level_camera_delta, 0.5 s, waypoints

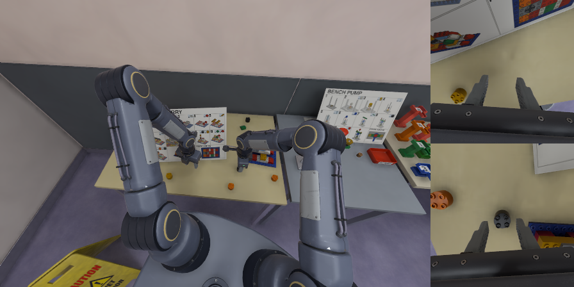R 134 780 426, 0 100 0, 7 0 100, 46. L -124 749 418, 0 100 0, 92 0 -38, 46. Base. Camera 829, 0 81 59, 100 0 0

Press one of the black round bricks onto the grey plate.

R499500500500500500500 L381527468500448501500
